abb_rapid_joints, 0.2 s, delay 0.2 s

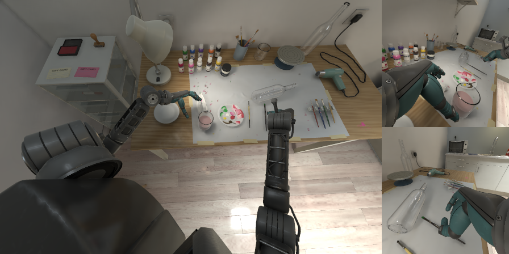R joints 47 2 -44 63 -3 -62 91, 739 -7 100, 35 39 -85, 80 -59 6, 10, tips 17 29 106, 18 65 107, 6 44 74, -10 40 66. L joints -24 17 22 131 54 -61 24, 424 287 122, 24 -66 -72, -96 -29 -5, 96, tips 15 12 123, 22 -106 124, 3 -106 125, -13 -107 122. Torso joints 401. Base. Camera 197 42 699, 24 27 -93, 76 -65 0
T_ROB_R: MoveAbsJ [46.7,1.6,-44.1,63.1,-3.3,-61.5,91.0], vmax, fine, tool0;
T_ROB_R: g_MoveTo 10.4;
T_ROB_R: Set_thumb [17.3,29.1,106.1];
T_ROB_R: Set_index [17.9,65.3,107.5];
T_ROB_R: Set_middle [6.3,43.6,74.3];
T_ROB_R: Set_ring [-10.1,40.2,66.1];
T_ROB_L: MoveAbsJ [-24.1,16.7,22.1,131.4,53.6,-61.4,24.4], vmax, fine, tool0;
T_ROB_L: g_MoveTo 96.0;
T_ROB_L: Set_thumb [15.0,11.9,122.9];
T_ROB_L: Set_index [21.5,-106.1,124.1];
T_ROB_L: Set_middle [3.5,-105.7,125.0];
T_ROB_L: Set_ring [-12.7,-107.2,121.6];
Set_torso [400.7];
Set_base [0.0,0.0,0.0];

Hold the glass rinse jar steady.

T_ROB_R: MoveAbsJ [51.2,-3.6,-49.5,47.9,-6.0,-61.2,106.4], vmax, fine, tool0;
T_ROB_R: g_MoveTo 10.2;
T_ROB_R: Set_thumb [17.7,28.9,106.1];
T_ROB_R: Set_index [17.8,65.4,107.5];
T_ROB_R: Set_middle [6.2,43.9,73.5];
T_ROB_R: Set_ring [-10.1,39.9,66.5];
T_ROB_L: MoveAbsJ [-27.6,11.2,20.1,131.5,52.4,-55.7,27.1], vmax, fine, tool0;
T_ROB_L: Set_thumb [15.1,11.7,123.0];
T_ROB_L: Set_index [21.4,-106.1,124.4];
T_ROB_L: Set_middle [3.6,-105.9,124.9];
T_ROB_L: Set_ring [-12.6,-107.2,121.7];
Set_base [0.1,0.1,0.0];
